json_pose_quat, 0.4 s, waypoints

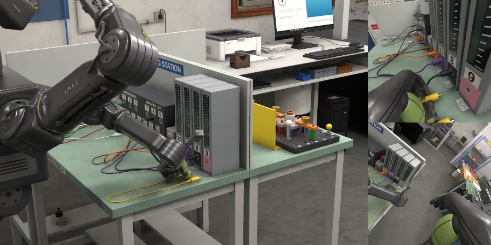R 302 -168 440, 0 0 -100, 100 0 0, 96, tips 15 -12 123, 21 106 124, 4 106 125, -13 107 122, -28 104 102. L 580 31 -1, 51 10 -85, 0 -99 -12, 3, tips 18 -34 106, 18 -59 108, 6 -44 74, -10 -40 66, -22 -39 59. Base. Camera -258 -1347 710, 50 81 -31, 85 -53 -3
{"right": {"position": [0.302, -0.168, 0.440], "rotation": [0.001, -0.707, -0.707, 0.000], "gripper": 0.096, "thumb": [0.015, -0.012, 0.123], "index": [0.021, 0.106, 0.124], "middle": [0.004, 0.106, 0.125], "ring": [-0.013, 0.107, 0.122], "little": [-0.028, 0.104, 0.102]}, "left": {"position": [0.580, 0.031, -0.001], "rotation": [0.058, -0.963, 0.018, -0.264], "gripper": 0.003, "thumb": [0.018, -0.034, 0.106], "index": [0.018, -0.059, 0.108], "middle": [0.006, -0.044, 0.074], "ring": [-0.010, -0.040, 0.066], "little": [-0.022, -0.039, 0.059]}, "base": [0.000, 0.000, 0.000]}

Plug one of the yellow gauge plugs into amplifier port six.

{"right": {"position": [0.303, -0.167, 0.440], "rotation": [0.000, -0.707, -0.707, 0.000]}, "left": {"position": [0.553, 0.025, 0.019], "rotation": [0.056, -0.963, 0.017, -0.264], "gripper": 0.000, "thumb": [0.019, -0.046, 0.100], "index": [0.020, -0.046, 0.101], "middle": [0.006, -0.044, 0.069], "ring": [-0.010, -0.040, 0.062], "little": [-0.021, -0.040, 0.056]}, "base": [0.000, 0.000, -0.001]}
